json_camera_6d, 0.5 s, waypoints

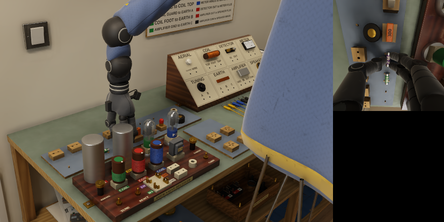R -152 97 1226, -4 90 44, 68 34 -65, 4, tips 0 -15 176, 15 12 178, -15 12 178. Base. Camera 670, 4 -89 -44
{"arm": {"position": [-0.152, 0.097, 1.226], "rotation": [0.732, -0.273, 0.624, 0.680, 0.344, -0.647], "gripper": 0.004, "thumb": [0.000, -0.015, 0.176], "index": [0.015, 0.012, 0.178], "middle": [-0.015, 0.012, 0.178]}, "base": [0.000, 0.000, 0.000]}

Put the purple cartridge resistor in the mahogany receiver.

{"arm": {"position": [-0.151, 0.081, 1.217], "rotation": [0.733, -0.279, 0.621, 0.679, 0.343, -0.648], "gripper": 0.000, "thumb": [0.000, -0.009, 0.174], "index": [0.015, 0.008, 0.176], "middle": [-0.015, 0.007, 0.176]}, "base": [0.000, 0.000, 0.000]}
